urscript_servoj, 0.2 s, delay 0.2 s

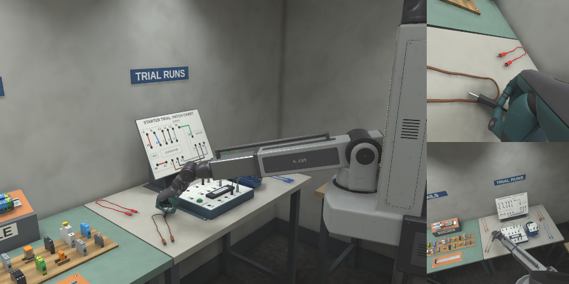R joints -10 78 151 -10 -41 6, 767 113 8, 1 -11 -99, 99 13 0, 0, tips 18 39 103, 20 54 103, 7 34 82, -8 30 74, -17 31 66. Torso joints 704. Base. Camera 34 1213 667, 41 -88 -26, -91 -42 -1
servoj([-0.1722, 1.3557, 0.151, -0.1771, -0.7222, 0.1031])
rq_move(255)
set_thumb([0.018, 0.039, 0.103])
set_index([0.020, 0.054, 0.103])
set_middle([0.007, 0.034, 0.082])
set_ring([-0.008, 0.030, 0.074])
set_little([-0.017, 0.031, 0.066])
set_torso([0.704])
set_base([0.000, 0.000, 0.0000])

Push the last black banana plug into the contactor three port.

servoj([-0.1732, 1.3916, 0.146, -0.1711, -0.7574, 0.0949])
set_thumb([0.018, 0.042, 0.102])
set_index([0.020, 0.050, 0.101])
set_middle([0.007, 0.033, 0.078])
set_ring([-0.008, 0.029, 0.069])
set_little([-0.016, 0.032, 0.062])
set_base([0.000, 0.000, 0.0001])
